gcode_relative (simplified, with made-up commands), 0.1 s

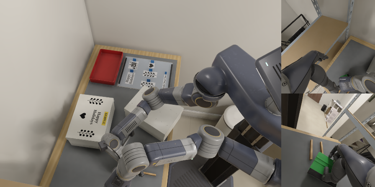R 433 -212 43, -2 4 -100, -24 97 5, 20, tips 16 22 107, 17 70 108, 6 45 63, -10 42 56, -22 41 52. L 541 -164 328, -22 -31 -92, -89 -33 32, 96, tips 15 12 123, 21 -101 126, 4 -106 125, -13 -107 122, -28 -104 102. Base. Camera 588 55 1209, -31 -45 -84, -83 57 1

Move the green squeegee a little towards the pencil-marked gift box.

T1 G91 G1 X-4.9 Y0.2 Z0.0 A0.4 B0.0 C4.0 S5.3
